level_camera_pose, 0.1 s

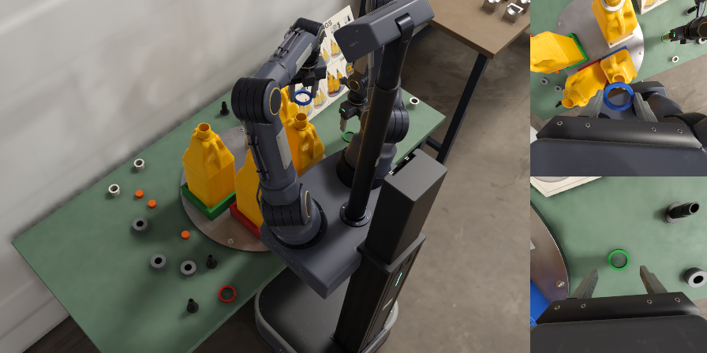R 316 1553 1353, 0 100 0, 83 0 56, 76. L 105 1162 1119, -1 100 0, 97 1 26, 54. Base. Camera 1620, 0 81 58, 100 0 0
R579888588500600500583500556076 L526790530499600500597501526054 B500500500

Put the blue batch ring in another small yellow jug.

R579899588 L526801530500600500597500526045
